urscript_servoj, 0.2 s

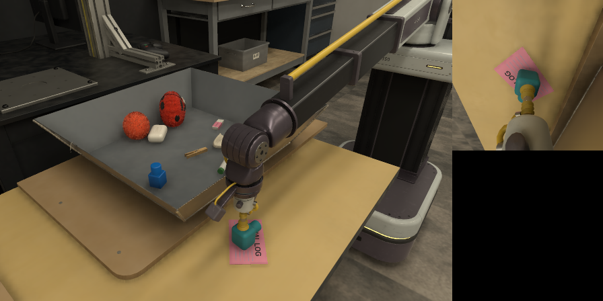R joints 2 81 226 243 0 -81 160, 988 -25 36, 0 0 -100, 31 -95 0, 40. Torso joints 480. Camera 1387 268 519, -65 -55 -52, -64 77 -1
servoj([0.0263, 1.4216, 0.226, 0.243, -0.0009, -1.4205, 2.7989])
rq_move(0)
set_torso([0.480])

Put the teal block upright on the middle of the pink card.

servoj([0.0277, 1.4511, 0.223, 0.240, -0.0008, -1.4496, 2.7973])
